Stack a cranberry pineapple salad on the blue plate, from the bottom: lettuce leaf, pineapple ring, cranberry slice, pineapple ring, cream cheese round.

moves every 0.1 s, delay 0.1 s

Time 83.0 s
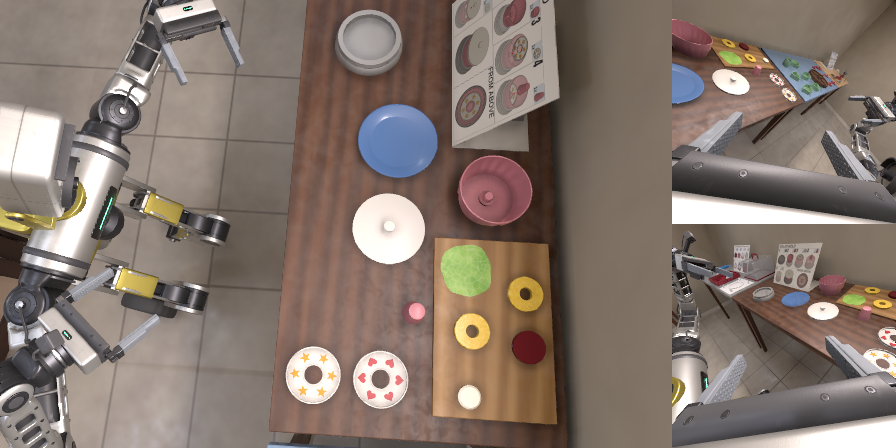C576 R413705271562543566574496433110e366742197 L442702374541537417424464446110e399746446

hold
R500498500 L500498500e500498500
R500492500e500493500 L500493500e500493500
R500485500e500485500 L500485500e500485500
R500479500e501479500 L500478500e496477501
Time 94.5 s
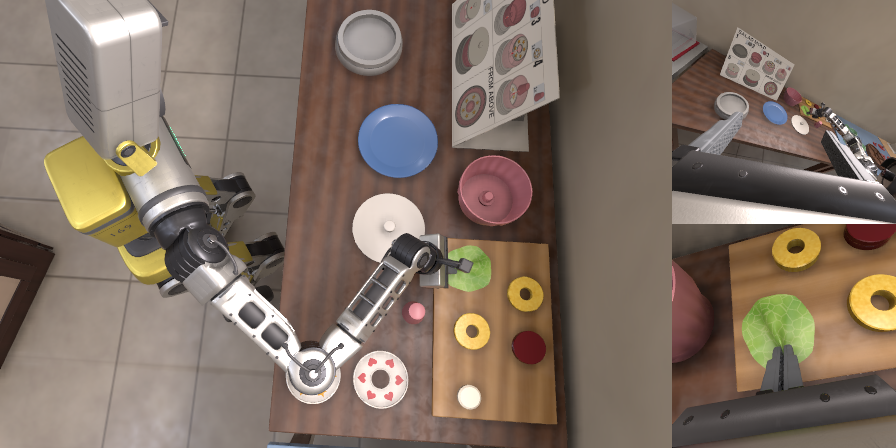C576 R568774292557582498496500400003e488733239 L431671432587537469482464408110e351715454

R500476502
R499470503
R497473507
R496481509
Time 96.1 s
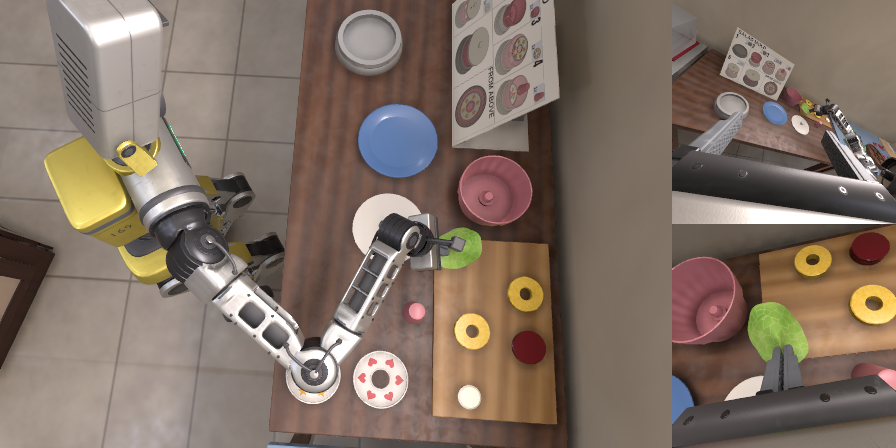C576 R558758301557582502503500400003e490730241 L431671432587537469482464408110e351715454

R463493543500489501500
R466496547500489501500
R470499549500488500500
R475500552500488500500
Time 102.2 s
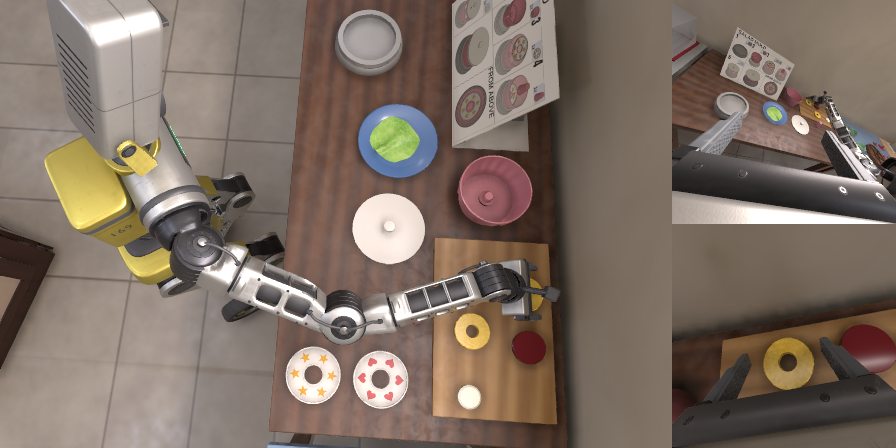C576 R610766277567574499498500400096e503733262 L431671432587537469482464408110e351715454

R499518501
R499521501
R500515500
R500509500
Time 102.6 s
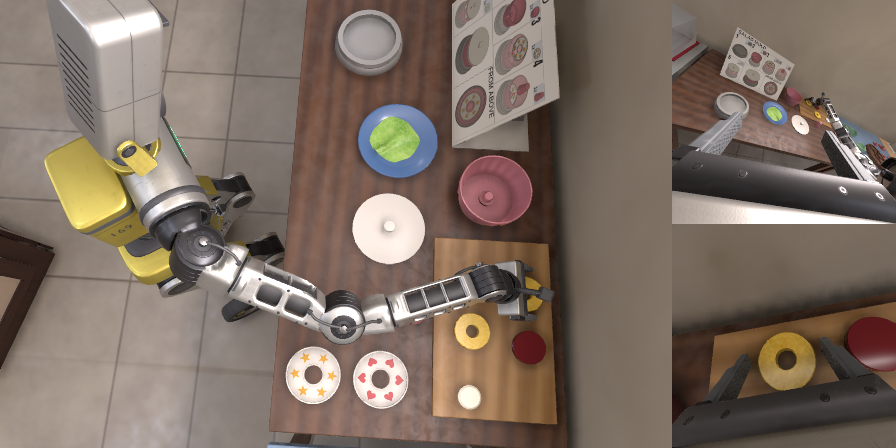C576 R610772277567574499498500400096e503735262 L432671432587537469482464408110e351715454

hold
hold
hold
R500499500500500500480
hold
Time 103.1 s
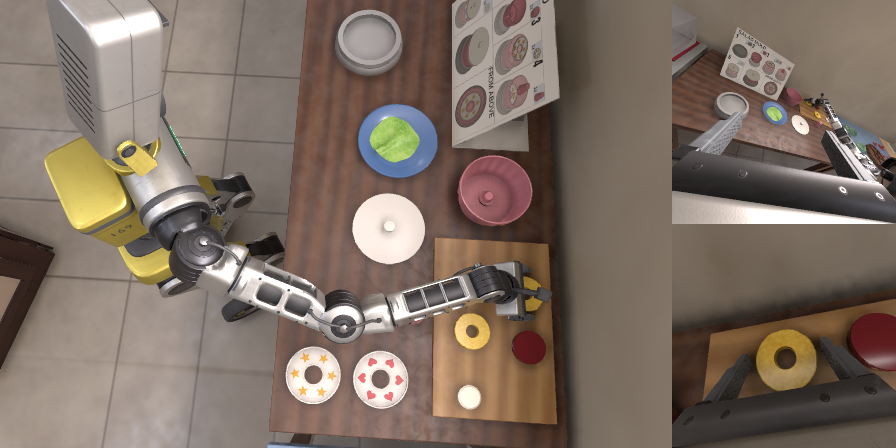C576 R610774277567574499498500400096e503736263 L431671432587537469482464408110e351715454

hold
hold
R500495500
R500486500500500500497
R498480503500500500496
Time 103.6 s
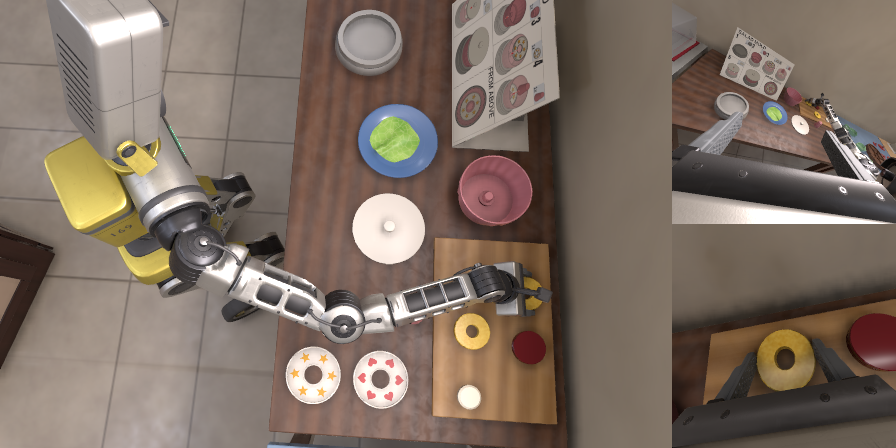C576 R610773277567574499498500400076e503736263 L432671432587537469482464408110e351715454

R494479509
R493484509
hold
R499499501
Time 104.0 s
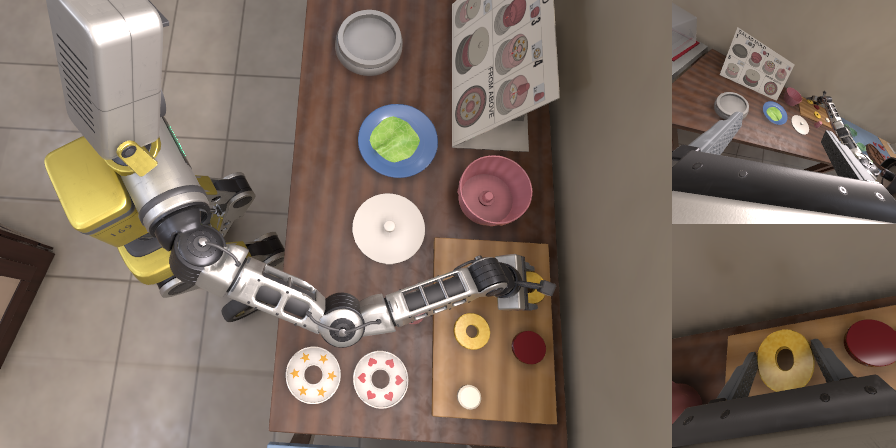C576 R608765280567574499498500400073e503734261 L431671432587537469482464408110e351715454

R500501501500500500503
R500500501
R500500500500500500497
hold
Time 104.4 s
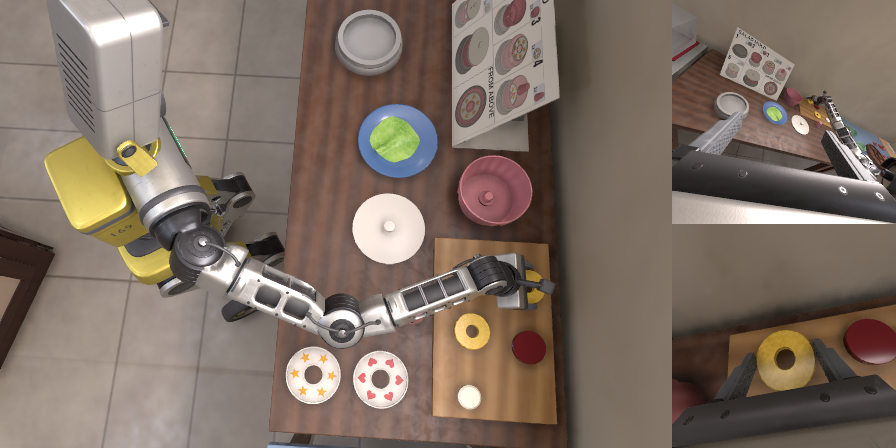C576 R608765280567574498498500400078e503734261 L431671432587537469482464408110e351715454

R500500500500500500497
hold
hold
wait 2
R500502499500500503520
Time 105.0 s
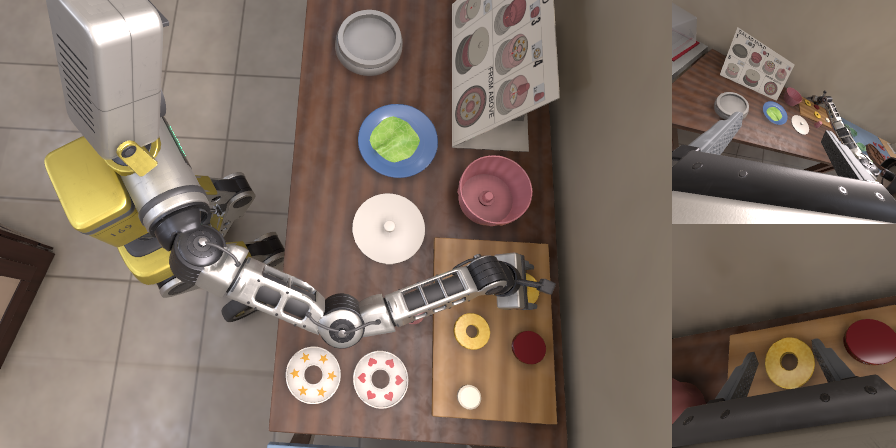C576 R608765280567574498498500400075e503734261 L431671432587537469482464408110e351715454

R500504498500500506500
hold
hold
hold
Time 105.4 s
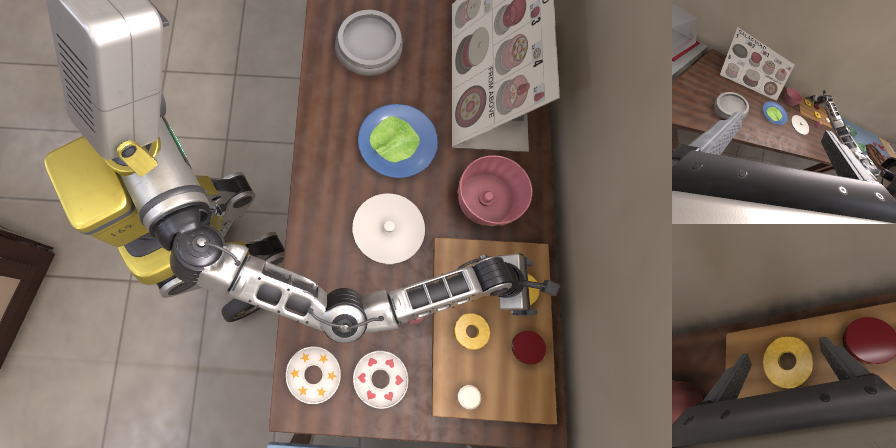C576 R608766280563578499498500400095e504732263 L432671432587537469482464408110e351715454

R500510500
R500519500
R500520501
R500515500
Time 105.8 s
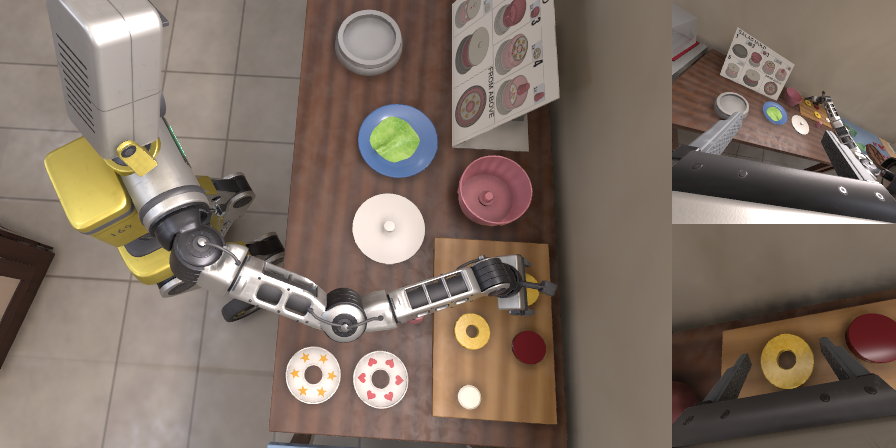C576 R608770280563578499498500400095e504734263 L431671432587537469482464408110e351715454

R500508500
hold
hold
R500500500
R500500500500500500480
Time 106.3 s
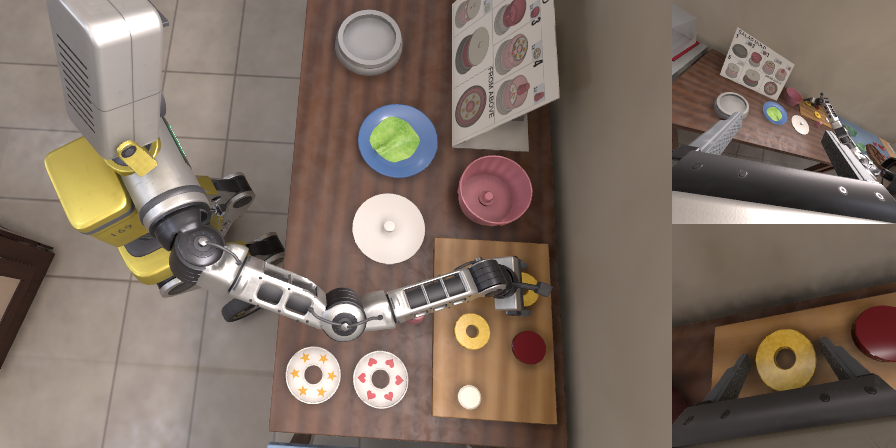C576 R608774280563578499498500400095e503735264 L431671432587537469482464408110e351715454

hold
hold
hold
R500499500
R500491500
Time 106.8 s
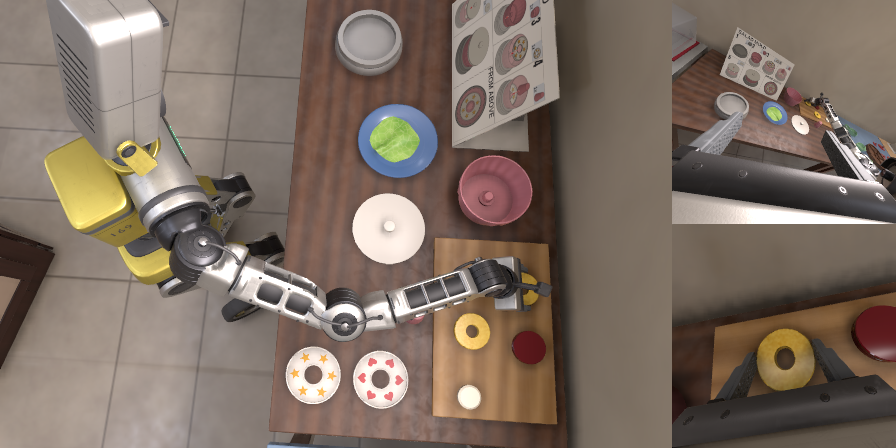C576 R608774280563578498498500400076e503735264 L431671432587537469482464408110e351715454

R499482501
R496478505
R493480509
R495489508
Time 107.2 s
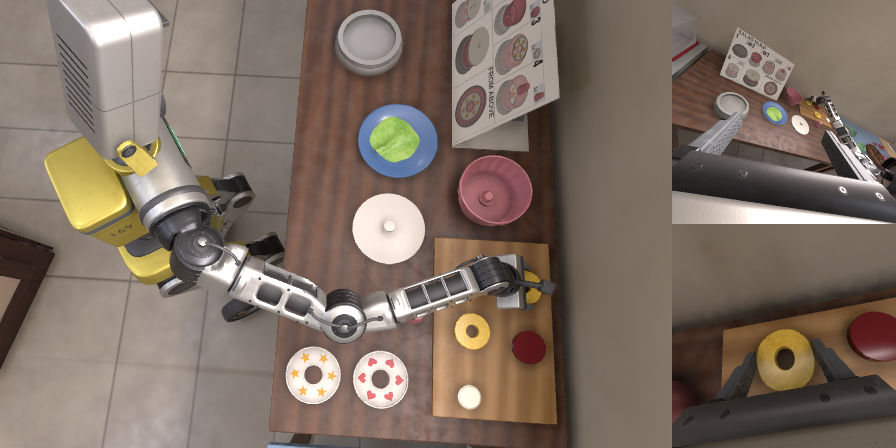C576 R607768281563578499498500400076e503733263 L431671432587537469482464408110e351715454

R498496503
hold
hold
R488500504500498500500
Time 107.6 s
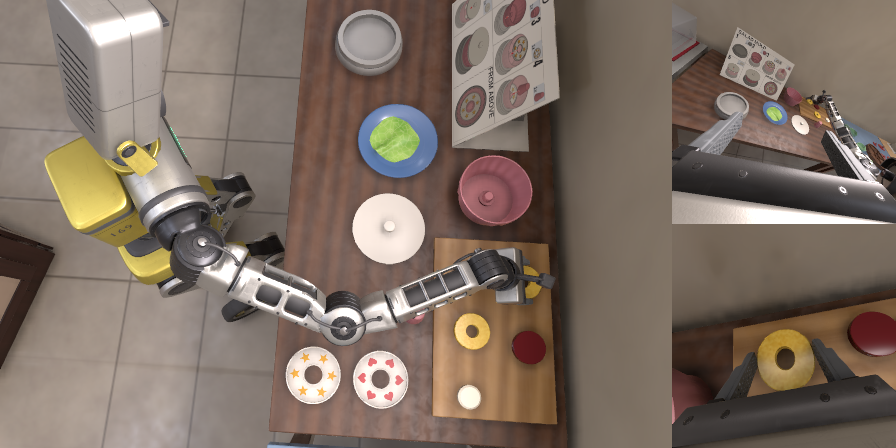C576 R606765283563578498498500400076e503733262 L432671432587537469482464408110e351715454

R475500510500495501500
R462500516500493501500
R453500521500492500500
R449501526500492500500
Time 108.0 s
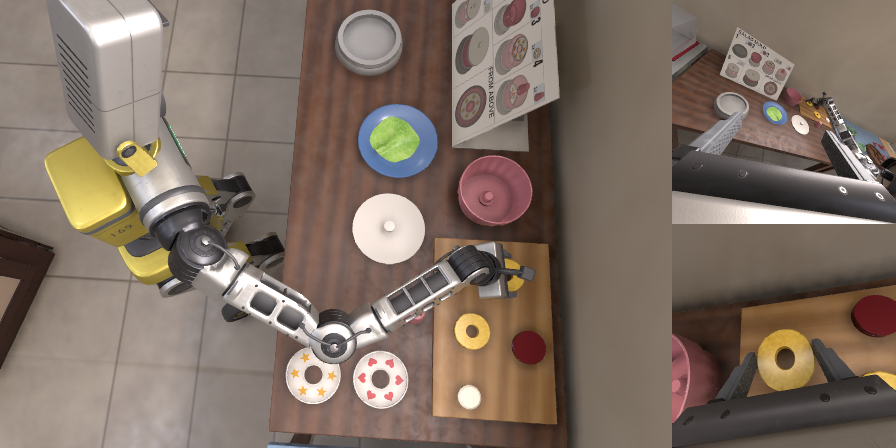C576 R594765288563578503505500400076e499734253 L432671432587537469482464408110e351715454

R449501530500492501500
R451501534500491501500
R452501536500490501500
R455501539501490501500
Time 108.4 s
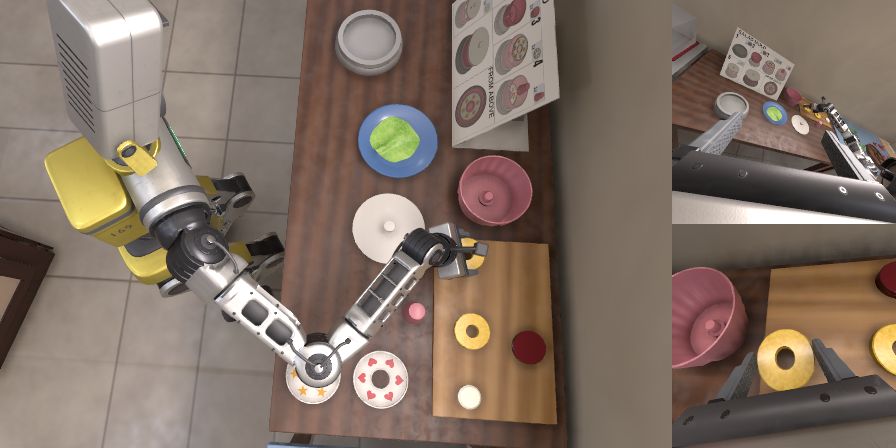C576 R573765301562578510517499402076e491733243 L432671432587537469482464408110e351715454

R458500543501490501500
R461501546500490501500
R465500549500490501500
R469500551500491501500
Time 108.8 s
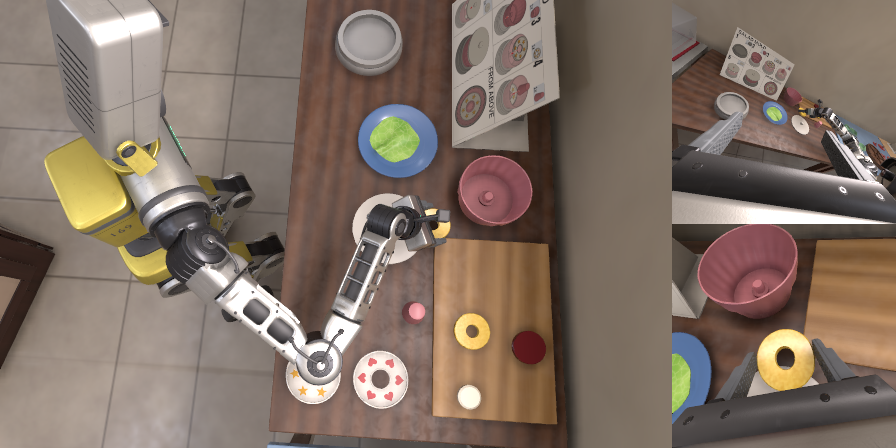C576 R555765319559578519531500405076e492735244 L431671432587537469482464408110e351715454

R472501553500491501500
R477500555500491500500
R480500556500491500500
R484501556500492501500
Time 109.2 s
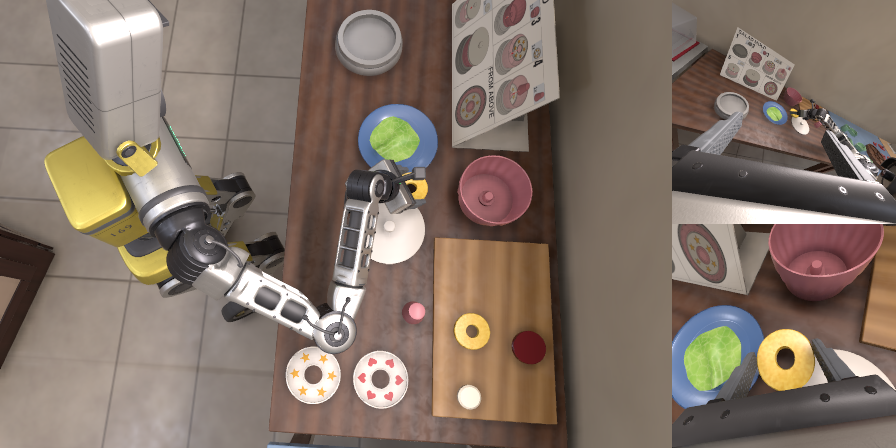C576 R544765342556579527544500410076e498742258 L431671432587537469482464408110e351714454

R487501557500493501500
R491503556500495500500
R494506551501496500500
R497513538501498500500
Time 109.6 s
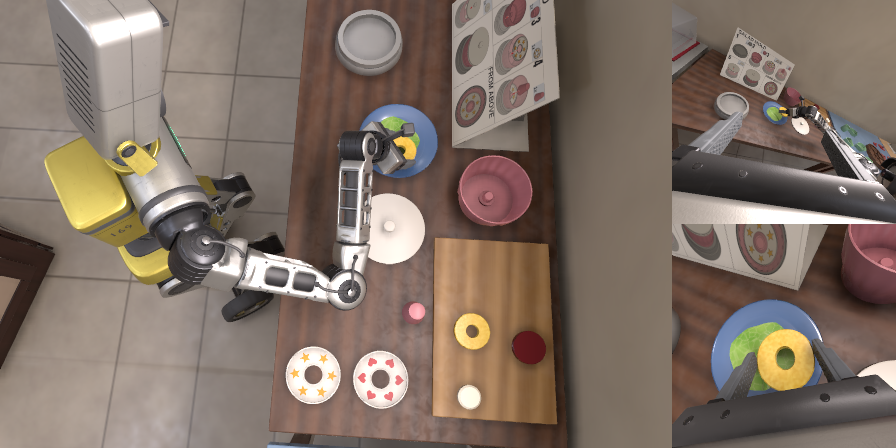C576 R540766366552579531552500414076e503747279 L431671432587537469482464408110e351714454

R499519524
R500519511
R500515503
R500509500
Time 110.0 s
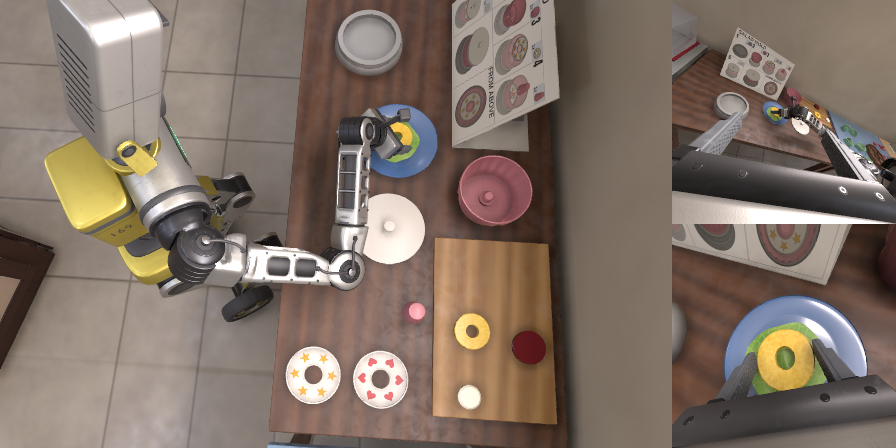C576 R539773375552579532553500415076e502750289 L432671432587537469482464408110e351714454

hold
hold
hold
R500499500500500500518
R500498500
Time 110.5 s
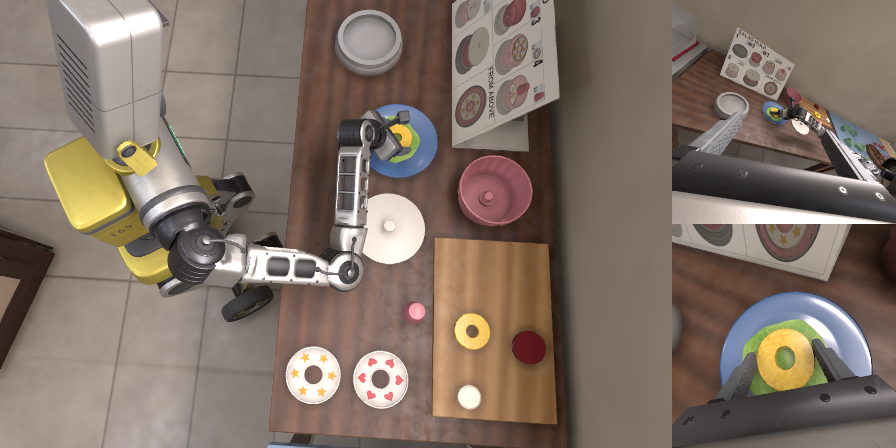C576 R539775375552579533553500415076e502751288 L431671432587537469482464408110e351715454

R500498500
hold
hold
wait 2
R500490500
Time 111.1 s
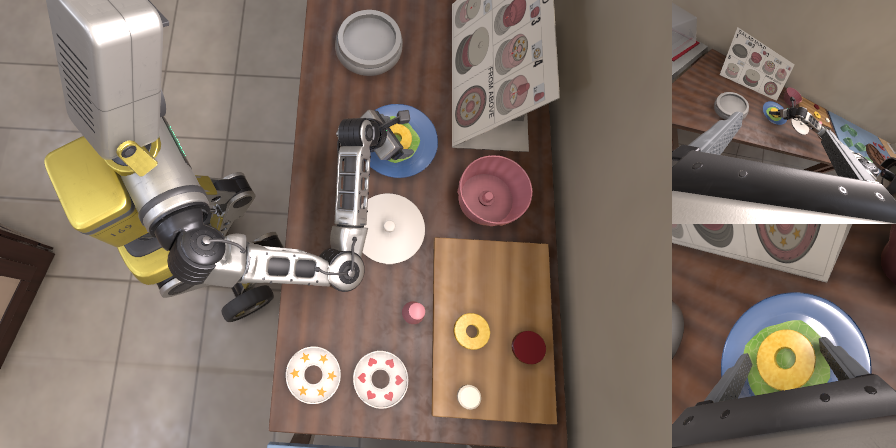C576 R539774375552579533553500415094e502751288 L431671432587537469482464408110e351715454

R501479497
R504472485
R510473470
R515482458500502499500
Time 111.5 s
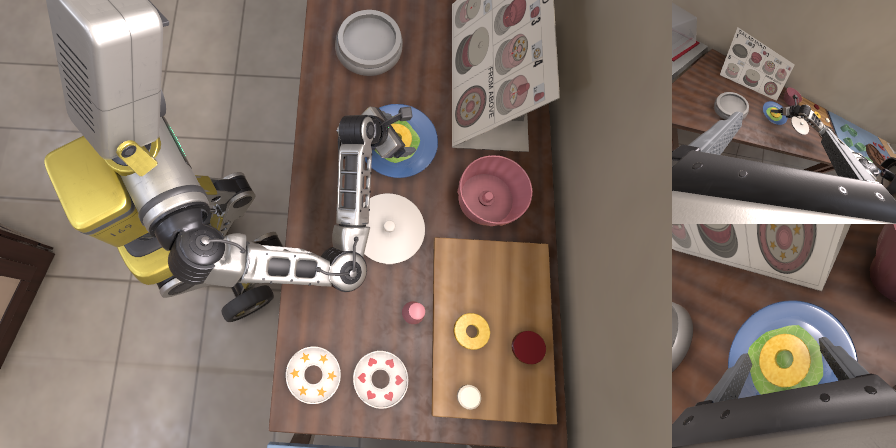C576 R540767373552579533553500415094e503748287 L431671432587537469482464408110e351715454

R518492450500504499500
R520498447500506499500
R521499447500507499500
R522501448500508499500
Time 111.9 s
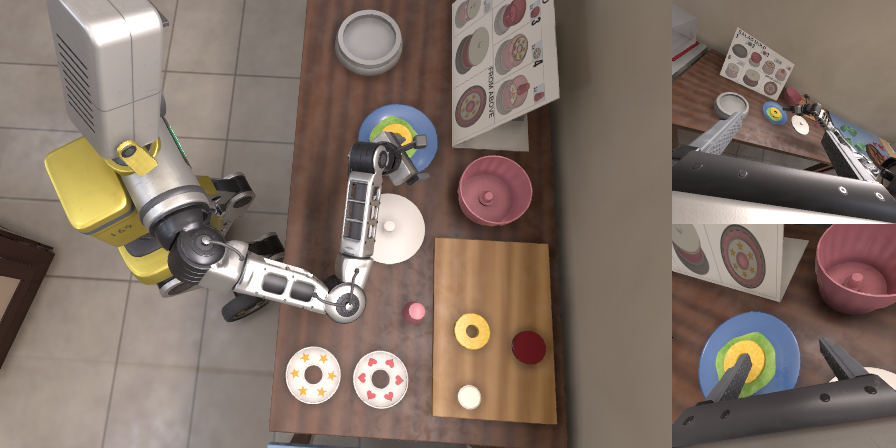C576 R547762352555578530548500412094e502744270 L431671432587537469482464408110e351715454

R522501448500508499500
R523500448500509499500
R525499448500509498500e487482467
R526500448500509498500e487482471
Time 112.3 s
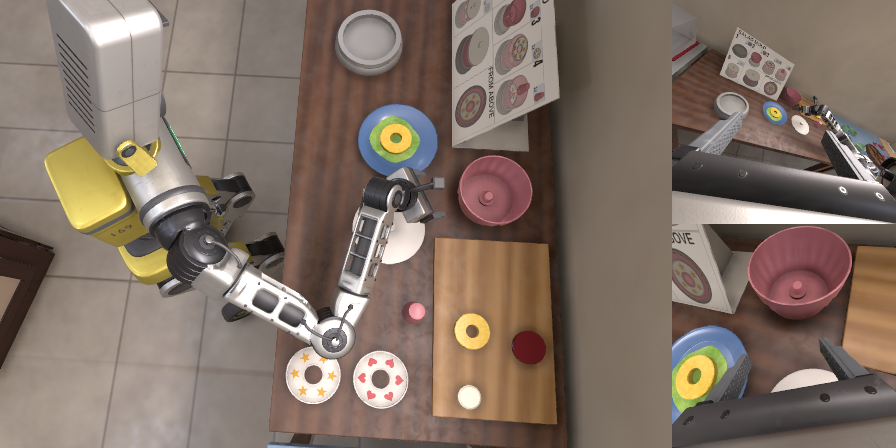C576 R556762330559577523537500407094e497740253 L431671432587537469482464408110e351715454

R526500448500510499500
R527500449500510499500
R528500450500510498500
R528500451500510498500
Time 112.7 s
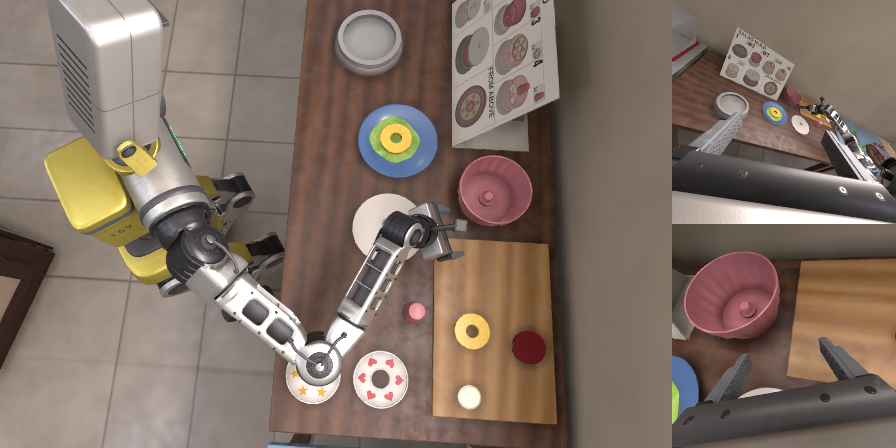C576 R568762308564576515524499403094e491733242 L431671432587537469482464408110e351715454

R529500451500510498500
R530499451500510498500
R531500451500510498500
R532500452500510498500
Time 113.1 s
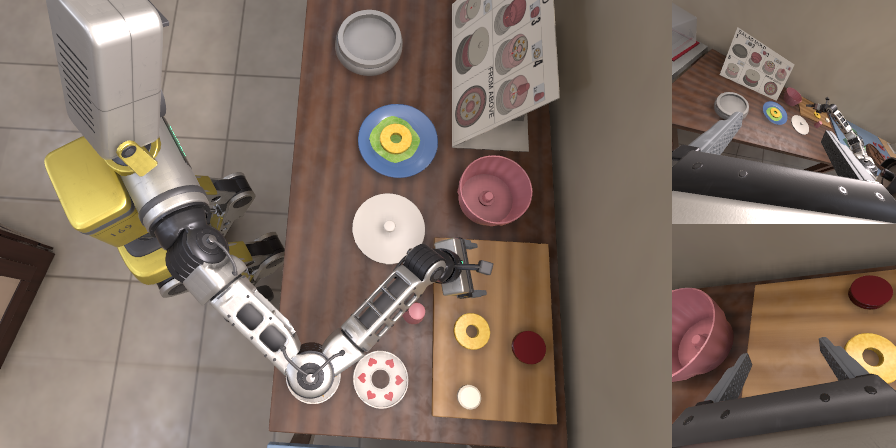C576 R580762287567574505509499400094e488730238 L431671432587537469482464408110e351715454

R532500453500510498500
R533502454500509498500
R533503455500508498500
R532505459500508499500
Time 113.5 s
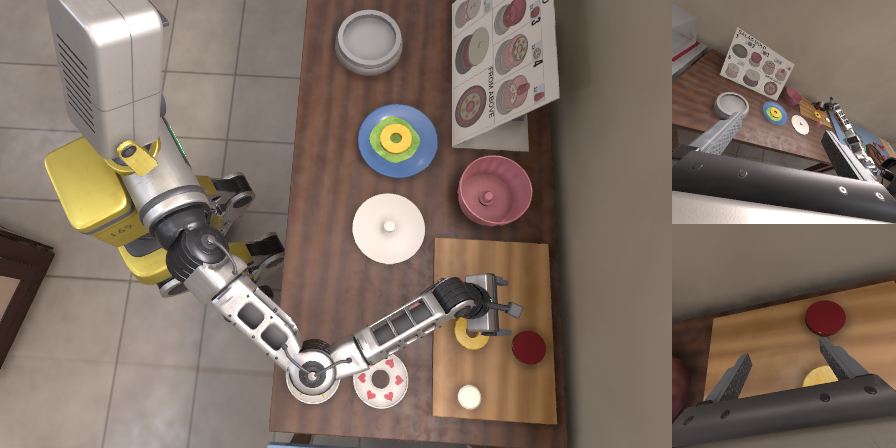C576 R594762266569572496495499400094e490731240 L431671432587537469482464408110e351715454

R530506463500508499500
R525506470500507498500
R519505478500506498500
R511503489
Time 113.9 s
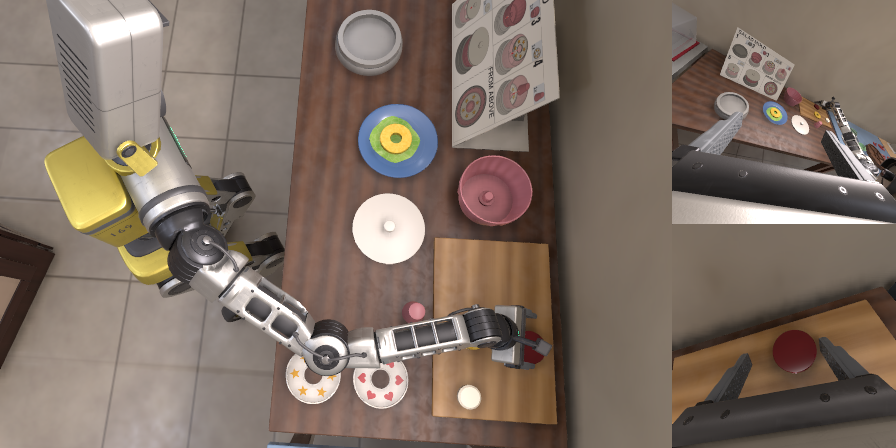C576 R606765250569571489484500401094e497732249 L432671432587537469482464408110e351715454

hold
hold
hold
R500510501500500500494
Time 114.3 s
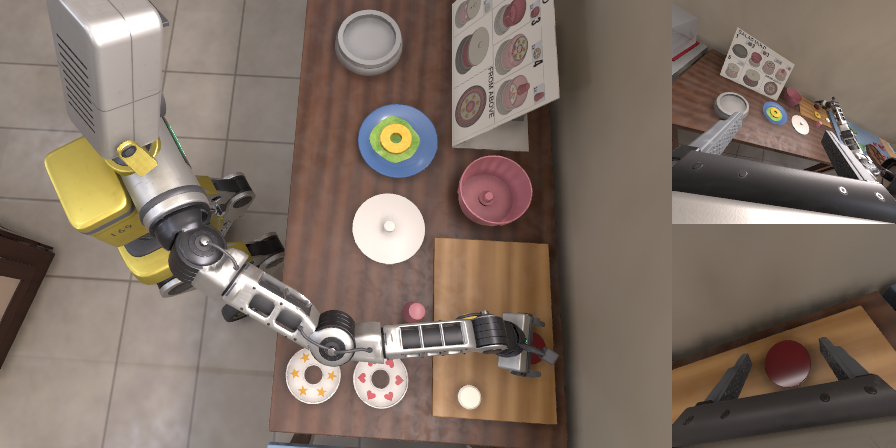C576 R609765247569571487481500402094e499732253 L431671432587537469482464408110e351715454

R501519501
R501520501
R500515501
R499508501
